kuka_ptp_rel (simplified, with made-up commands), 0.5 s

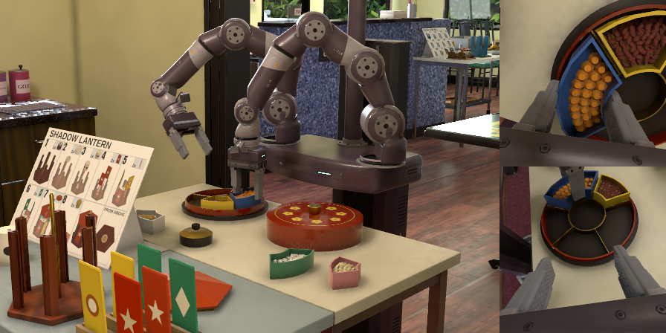R joints 44 -8 65 78 -148 -80 -149, 315 -274 139, 2 69 -72, 100 -2 1, 75. L joints -44 20 23 105 1 32 -121, 315 -60 58, -2 1 -100, 27 -96 -1, 58. Torso joints 629. Base. Camera 1653 1325 583, -68 -70 -23, -72 70 0

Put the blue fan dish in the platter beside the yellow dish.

R: PTP_REL {A1 0.01, A2 0.13, A3 -0.02, A4 -0.11, A5 -0.01, A6 -0.03, A7 0.01}
L: PTP_REL {A1 0.05, A2 0.99, A3 0.57, A4 -0.33, A5 0.02, A6 -1.20, A7 -0.08}
L: GRIP(48.2)
